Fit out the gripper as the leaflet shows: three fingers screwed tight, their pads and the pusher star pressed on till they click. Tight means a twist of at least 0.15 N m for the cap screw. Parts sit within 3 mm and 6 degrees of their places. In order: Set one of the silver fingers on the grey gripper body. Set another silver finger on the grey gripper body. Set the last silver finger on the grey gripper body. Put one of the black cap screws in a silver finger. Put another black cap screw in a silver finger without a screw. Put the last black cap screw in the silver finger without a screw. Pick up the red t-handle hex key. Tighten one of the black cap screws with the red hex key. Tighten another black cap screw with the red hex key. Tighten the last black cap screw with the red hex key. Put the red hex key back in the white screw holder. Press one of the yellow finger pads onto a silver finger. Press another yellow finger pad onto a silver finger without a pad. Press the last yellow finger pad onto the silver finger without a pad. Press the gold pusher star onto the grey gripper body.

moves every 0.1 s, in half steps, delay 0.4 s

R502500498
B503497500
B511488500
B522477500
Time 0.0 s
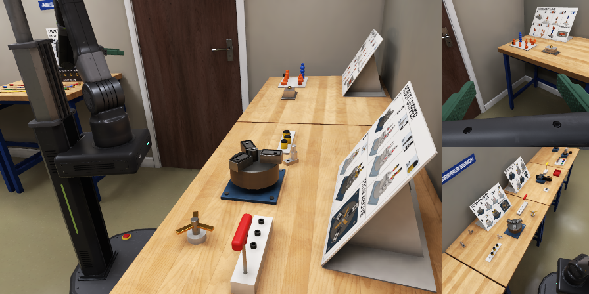C524 R379544647589519542544497410110e362466573

R507496491 B531467500
B536462500
B538460499
B536462499
B530468500
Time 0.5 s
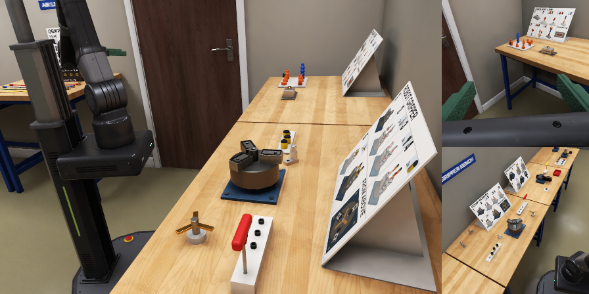C524 R387544637589519542543497410110e371466563

B521478500
B510489500
hold
hold
hold
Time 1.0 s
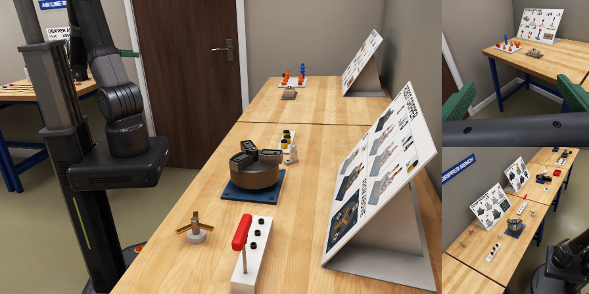C524 R404544618589519542544497410110e387466544

hold
R522496489500502502460
R543494480499504504460
R569500469497504506460
R586510461497506508500
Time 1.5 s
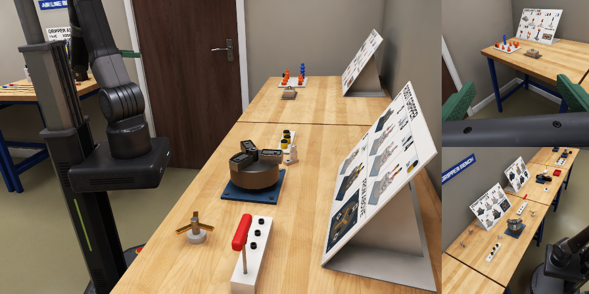C524 R404544618589519542543497410110e387466544

R597516454497508508500
R599520453497508508460
R597522454499508508472
R597522454499510508500
R599522455497510510500
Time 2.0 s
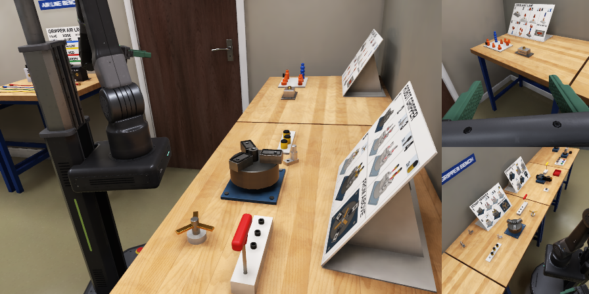C524 R422546610590524537539497408070e398463536

R599522455497510510500
R597522454499510510500
R597522454499510508500
R597522454499510508500
R597524456499510510500
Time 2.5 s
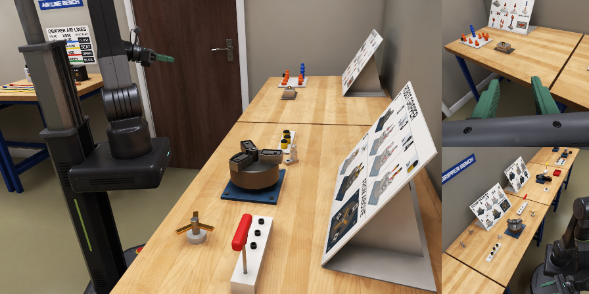C524 R449552598590532529531498405042e407461527

R597522456499510510500
R597522454501512508500
R597522454501512508500
R599522457499512510500
R599522455499512510500
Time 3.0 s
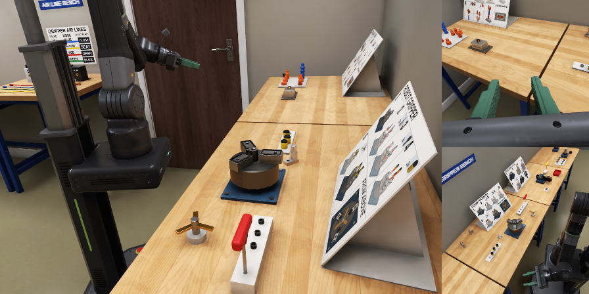C524 R475558586589541520522499402042e411461523

R599522455501512508500
R597524454501512508500
R597524456499512510500
R599522457499514510500
R599520455501514508500
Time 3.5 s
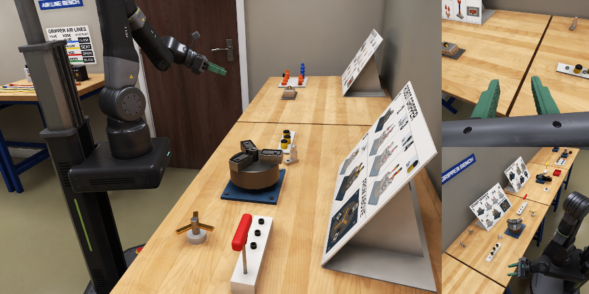C524 R501565574587548510511501401042e419461527

R597522454501514508500
R597522456501514508500
R595522456501514508500
R595520456501514506500
R595520456501514506500
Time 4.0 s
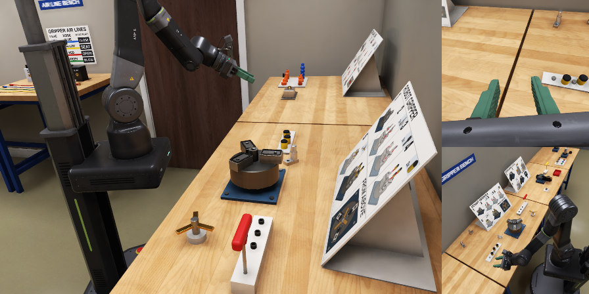C524 R528571561583556499499501400042e436465531

R597522456501514506500
R595522456501514506500
R595520456501514506500
R594520458501514506500
R594520458499516506500
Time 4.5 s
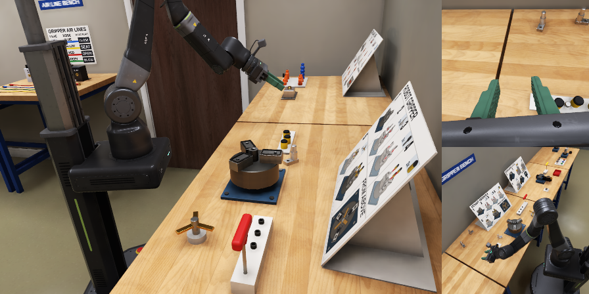C524 R554577549578562490486502401042e455472532

R594520458499516506500
R592520458501514504500
R592520458501514504500
R594520458499516504500
R594520458499516504500
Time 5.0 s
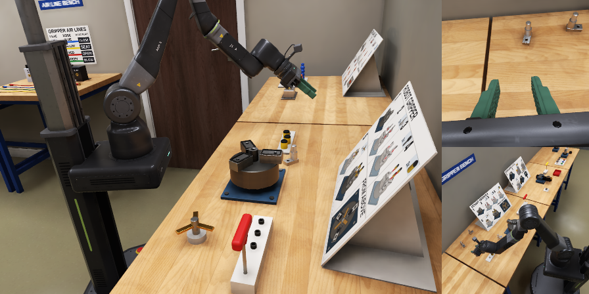C524 R580584538571568480472501404042e473483534

R592522458501516504500
R590524460501514504500
R586524463501514504500
R568522471500512502500
R545520480500508500500
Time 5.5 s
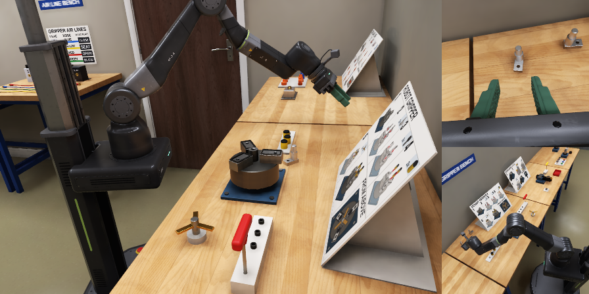C524 R606590525564571471459501409042e491500535

R521510491
hold
hold
hold
hold
